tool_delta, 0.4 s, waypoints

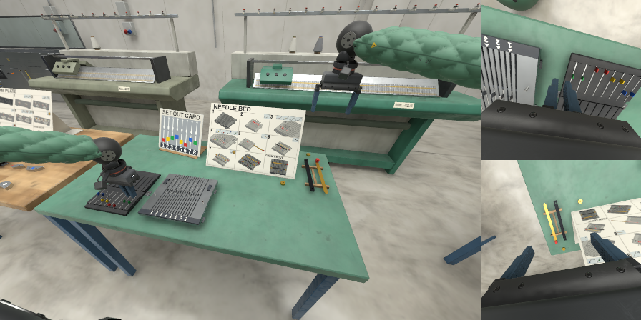R 332 221 602, 0 100 0, -98 0 20, 110. L -439 511 451, 1 100 0, -98 1 20, 12. Base. Head 12 37. Camera 590, 0 60 80, 100 0 0

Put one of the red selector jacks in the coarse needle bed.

R500501500500500500500 L528588512500500501500 B500500500
